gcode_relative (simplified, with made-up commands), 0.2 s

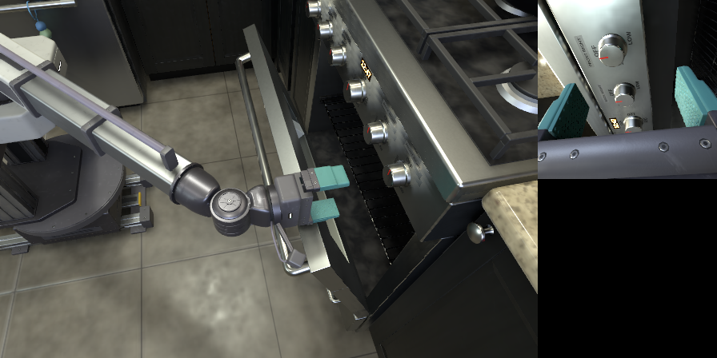R 769 -570 770, 100 1 0, 0 0 -100, 94. Base. Camera 588 -881 1304, 11 56 -82, 98 -20 0

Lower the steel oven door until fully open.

G91 G1 X-22.9 Y0.0 Z-12.7 A-0.1 B3.7 C0.0 S94.0
M100 (base) 0.2 0.0 0.0
